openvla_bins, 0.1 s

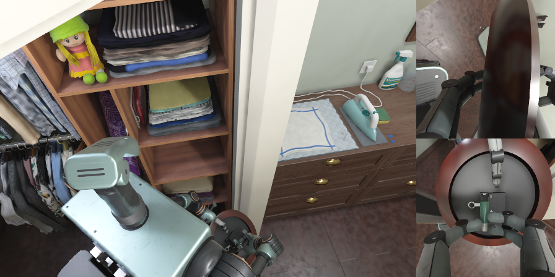R 146 491 1287, -44 31 84, 60 -60 54, 8, tips 0 -14 129, 12 11 131, -12 11 131. L 77 455 1375, 70 69 19, 51 -29 -81, 9, tips 0 18 146, 12 -7 146, -12 -8 146. Camera 2131, -6 -62 -79

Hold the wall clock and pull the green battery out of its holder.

132 125 121 128 128 128 0 128 128 128 128 128 128 128 128 128 128 128 128 128 128 128 0 128 128 128 128 128 128 128 128 128
